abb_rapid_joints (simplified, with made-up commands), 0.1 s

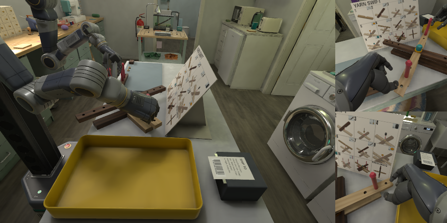R joints 12 34 14 78 28 -85 -6, 573 -252 930, 2 51 -86, 100 -7 -2, 22, tips 15 21 124, 15 73 125, 6 44 74, -10 40 66, -21 39 60. L joints -5 -5 -1 125 19 -80 20, 379 76 928, 0 -48 -88, -100 -1 0, 21, tips 15 -22 124, 15 -72 125, 7 -44 74, -10 -40 66, -21 -39 60. Torso joints 602. Base. Camera 615 -716 1276, 6 81 -58, 100 -2 6
T_ROB_R: MoveAbsJ [11.7,34.2,14.3,78.4,28.2,-84.7,-6.3], v10, fine, tool0;
T_ROB_R: g_MoveTo 21.6;
T_ROB_R: Set_thumb [15.4,21.5,124.4];
T_ROB_R: Set_index [15.1,72.7,125.5];
T_ROB_R: Set_middle [6.5,43.6,74.3];
T_ROB_R: Set_ring [-9.7,40.2,65.6];
T_ROB_R: Set_little [-21.5,39.4,59.5];
T_ROB_L: MoveAbsJ [-5.4,-4.6,-0.7,125.3,18.8,-79.5,19.9], v10, fine, tool0;
T_ROB_L: g_MoveTo 21.2;
T_ROB_L: Set_thumb [15.3,-21.7,123.9];
T_ROB_L: Set_index [15.1,-72.0,125.2];
T_ROB_L: Set_middle [6.7,-43.6,74.1];
T_ROB_L: Set_ring [-9.9,-40.0,66.1];
T_ROB_L: Set_little [-21.5,-38.7,59.6];
Set_torso [602.2];
Set_base [0.0,0.0,0.0];

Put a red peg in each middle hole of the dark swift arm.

T_ROB_R: MoveAbsJ [11.8,35.3,14.1,79.4,28.0,-86.4,-5.2], v50, fine, tool0;
T_ROB_R: g_MoveTo 12.1;
T_ROB_R: Set_thumb [15.4,29.5,123.4];
T_ROB_R: Set_index [16.1,64.7,124.5];
T_ROB_R: Set_middle [6.5,43.6,72.3];
T_ROB_R: Set_ring [-9.8,40.1,65.5];
T_ROB_R: Set_little [-21.5,39.4,57.5];
T_ROB_L: MoveAbsJ [-4.9,-3.2,-0.2,126.3,19.3,-82.1,20.0], v60, fine, tool0;
T_ROB_L: g_MoveTo 14.1;
T_ROB_L: Set_thumb [15.3,-27.7,122.9];
T_ROB_L: Set_index [15.1,-66.0,124.2];
T_ROB_L: Set_middle [6.7,-43.6,72.1];
T_ROB_L: Set_ring [-9.9,-40.0,64.1];
T_ROB_L: Set_little [-21.5,-39.7,58.6];
Set_base [0.0,-0.1,0.0];
